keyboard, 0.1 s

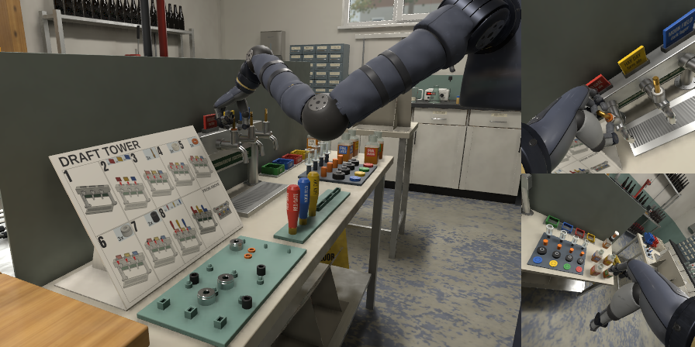R 632 7 1471, 0 100 0, -65 0 76, 96, tips 15 -12 123, 21 106 124, 4 106 125, -13 107 122, -28 104 102. L -79 176 1119, 5 100 6, 90 -2 -44, 14, tips 17 -26 107, 17 -67 108, 6 -43 74, -10 -40 65, -21 -39 59. Base. Camera 1233, 0 26 97, 100 0 0

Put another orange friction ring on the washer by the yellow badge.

L> r6 x1 ring 0 -1 1
